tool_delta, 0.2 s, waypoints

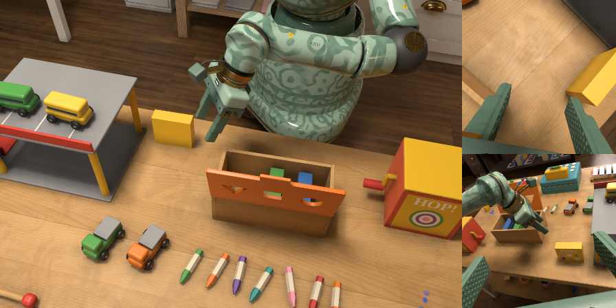R -116 409 928, 17 39 -90, -99 9 -15, 110. L -38 645 618, -40 91 -13, -32 0 95, 58. Camera 780, 1 77 64, 100 -2 0

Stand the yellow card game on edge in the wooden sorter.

R500500500 L514525505492499517500
